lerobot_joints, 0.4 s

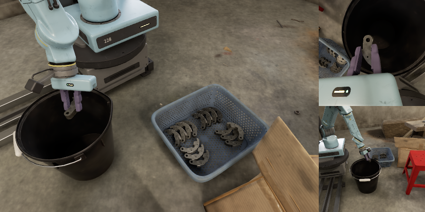R joints 54 43 19 131 -151 27 -42, 416 -300 326, 32 -31 -90, -70 -71 0, 22. Torso joints 22. Camera 840 -323 743, -49 40 -77, 63 77 0
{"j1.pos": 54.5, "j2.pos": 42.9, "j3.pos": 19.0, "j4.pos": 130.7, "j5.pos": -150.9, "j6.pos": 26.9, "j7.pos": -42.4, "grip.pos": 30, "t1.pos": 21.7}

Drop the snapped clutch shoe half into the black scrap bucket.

{"j1.pos": 68.4, "j2.pos": 58.1, "j3.pos": 27.0, "j4.pos": 127.1, "j5.pos": -158.3, "j6.pos": 39.5, "j7.pos": -55.1, "grip.pos": 0, "t1.pos": 21.2}
